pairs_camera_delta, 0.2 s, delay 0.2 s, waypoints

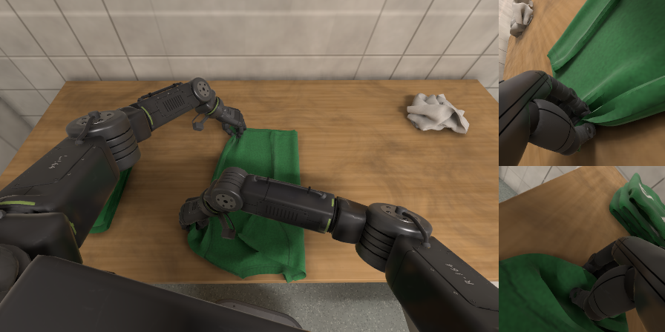R -134 158 619, -1 57 82, -100 1 -2, 0, tips 14 38 101, 18 52 105, 4 50 104, -10 47 102, -23 49 92. L -51 -105 800, 0 45 89, -100 0 0, 1, tips 14 -36 102, 19 -49 105, 3 -49 104, -11 -46 103, -23 -47 92. Base. Head 14 55. Camera 1410, 0 -57 -82

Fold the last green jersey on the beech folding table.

R: position x=+2 y=+1 z=+3 rotation rx=+0.0 ry=+0.1 rz=-0.7 thumb thumb_x=+3 thumb_y=+19 thumb_z=-10 index index_x=-1 index_y=-18 index_z=-7 middle middle_x=+0 middle_y=-8 middle_z=-3 ring ring_x=+0 ring_y=-2 ring_z=+0 little little_x=+0 little_y=-1 little_z=+0 | L: position x=+2 y=+2 z=+1 rotation rx=+0.0 ry=-0.4 rz=-0.3 grip=-1 thumb thumb_x=+3 thumb_y=-23 thumb_z=-12 index index_x=-2 index_y=+17 index_z=-7 middle middle_x=+1 middle_y=+8 middle_z=-3 ring ring_x=+0 ring_y=+1 ring_z=+0 little little_x=+0 little_y=+0 little_z=+0 | base forward=+0 left=+0 turn_left=+0.0 | head pan=+0.1 tilt=+0.0
